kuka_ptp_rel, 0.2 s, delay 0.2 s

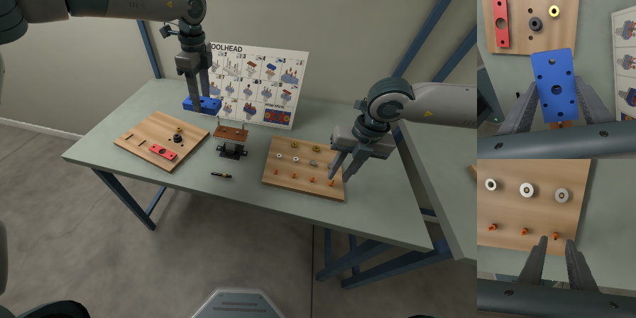R joints 101 58 -105 126 -89 82 -99, 485 -289 925, -1 0 -100, -24 -97 0, 30. L joints 116 22 -118 81 -63 78 -57, 687 141 1039, 0 1 -100, 96 -28 0, 58. Torso joints 677. Base. Head 2 49. Camera 134 2 1399, 65 2 -76, 3 -100 0

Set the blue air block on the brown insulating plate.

L: PTP_REL {A1 0.09, A2 -2.09, A3 0.79, A4 0.86, A5 0.32, A6 -0.59, A7 3.75}
L: GRIP(47.8)
